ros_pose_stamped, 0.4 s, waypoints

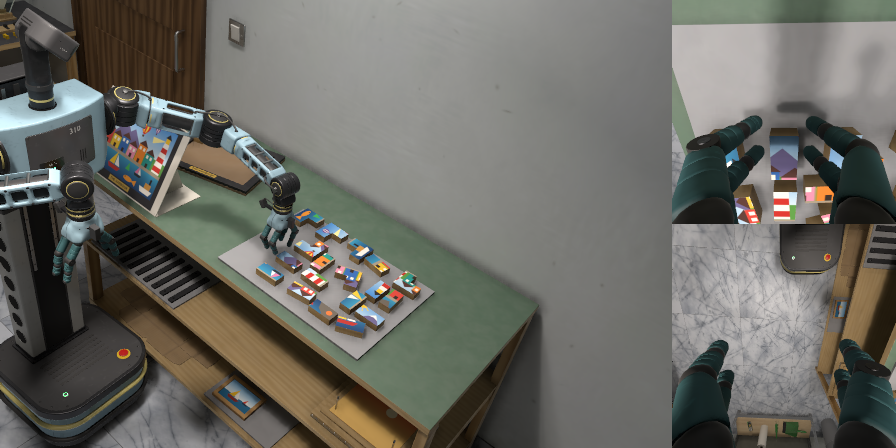R 460 -192 291, 0 0 -100, 0 100 0, 112, tips 19 -66 131, 19 66 131, -19 66 131, -19 -66 131. L 568 402 62, 0 0 -100, 10 100 0, 44, tips 18 30 131, 19 -30 131, -19 -30 131, -19 30 131. Base. Camera 1453 -839 1301, -39 70 -59, 81 57 15
right_pose: {position: {x: 0.4599, y: -0.1918, z: 0.2908}, orientation: {x: 0.000, y: -1.000, z: 0.000, w: 0.000}}
right_gripper: {position: 0.1117}
right_thumb: {thumb_x: 0.0186, thumb_y: -0.0658, thumb_z: 0.1312}
right_index: {index_x: 0.0186, index_y: 0.0657, index_z: 0.1312}
right_middle: {middle_x: -0.0186, middle_y: 0.0657, middle_z: 0.1312}
right_ring: {ring_x: -0.0186, ring_y: -0.0657, ring_z: 0.1312}
left_pose: {position: {x: 0.5682, y: 0.4025, z: 0.0619}, orientation: {x: 0.048, y: 0.999, z: 0.000, w: 0.001}}
left_gripper: {position: 0.0442}
left_thumb: {thumb_x: 0.0183, thumb_y: 0.0301, thumb_z: 0.1309}
left_index: {index_x: 0.0186, index_y: -0.0303, index_z: 0.1308}
left_middle: {middle_x: -0.0186, middle_y: -0.0300, middle_z: 0.1309}
left_ring: {ring_x: -0.0186, ring_y: 0.0300, ring_z: 0.1310}
base: {forward: 0.0000, left: 0.0000, turn_left: 0.000}

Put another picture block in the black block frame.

right_pose: {position: {x: 0.4616, y: -0.1918, z: 0.2900}, orientation: {x: 0.000, y: -1.000, z: 0.000, w: 0.000}}
left_pose: {position: {x: 0.5698, y: 0.4020, z: 0.0610}, orientation: {x: 0.048, y: 0.999, z: 0.000, w: 0.000}}
left_thumb: {thumb_x: 0.0183, thumb_y: 0.0303, thumb_z: 0.1309}
left_index: {index_x: 0.0186, index_y: -0.0306, index_z: 0.1309}
left_middle: {middle_x: -0.0186, middle_y: -0.0303, middle_z: 0.1309}
left_ring: {ring_x: -0.0186, ring_y: 0.0309, ring_z: 0.1310}
base: {forward: 0.0373, left: -0.0032, turn_left: 0.002}
